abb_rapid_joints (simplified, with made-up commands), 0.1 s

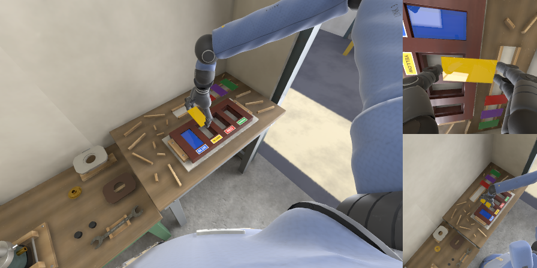R joints 104 35 -121 115 -58 -6 140, 717 -141 101, 15 8 -99, 89 43 17, 114, tips 0 -71 177, 15 65 178, -15 65 178. Torso joints 797. Base. Head -13 53. Camera 129 -23 744, 58 -13 -80, -23 -97 0
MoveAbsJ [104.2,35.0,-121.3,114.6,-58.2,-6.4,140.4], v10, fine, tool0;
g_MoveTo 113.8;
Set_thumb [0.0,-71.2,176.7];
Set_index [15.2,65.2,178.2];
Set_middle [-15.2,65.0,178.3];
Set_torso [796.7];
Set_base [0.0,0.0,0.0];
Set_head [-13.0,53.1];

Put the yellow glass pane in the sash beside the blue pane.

MoveAbsJ [103.8,36.8,-121.8,117.6,-57.9,-8.8,140.6], v200, fine, tool0;
g_MoveTo 98.9;
Set_thumb [0.0,-63.2,177.8];
Set_index [15.2,60.3,178.5];
Set_middle [-15.2,59.3,178.6];
Set_torso [797.8];
Set_head [-13.1,52.9];
